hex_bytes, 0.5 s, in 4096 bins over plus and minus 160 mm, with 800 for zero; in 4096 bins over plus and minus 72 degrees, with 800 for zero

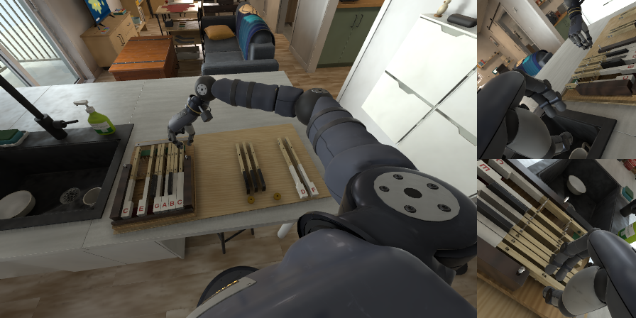R -198 479 446, -3 100 -4, -97 -4 -26, 14, tips 15 32 124, 24 61 126, 6 61 125, -10 40 66, -21 39 59. L -577 367 106, 25 90 36, -52 44 -73, 27, tips 15 -26 124, 24 -68 125, 6 -68 125, -10 -40 66, -21 -39 60. Base. Camera 1498, 0 79 62, 100 0 0

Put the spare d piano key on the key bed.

8F816E7CF8097E4798DB4800800800800800800800800800800800800800800800800800800800800800B76800800800800800800800800800800800800800800800800800800
